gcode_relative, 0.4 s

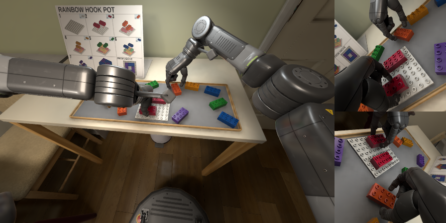R 613 25 851, 1 0 -100, -37 93 0, 25, tips 15 19 124, 15 75 126, 7 43 74, -10 41 66, -21 39 59. L 463 120 856, 1 4 -100, -100 4 -1, 20, tips 15 -23 124, 15 -70 125, 7 -45 62, -10 -41 56, -22 -42 51. Base. Head 6 39. Camera 199 10 1198, 60 8 -80, 11 -99 -3

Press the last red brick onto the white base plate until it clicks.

T1 G91 G1 X-0.4 Y0.0 Z0.5 A0.0 B0.0 C0.0 S25.2
T2 G91 G1 X-4.5 Y1.1 Z22.6 A-0.5 B0.2 C0.3 S24.5
T2 M100 (thumb) -0.1 1.5 0.0
T2 M100 (index) 0.0 -2.1 0.0
T2 M100 (middle) 0.0 1.2 9.4
T2 M100 (ring) 0.2 1.7 5.8
T2 M100 (little) 0.2 1.8 6.6
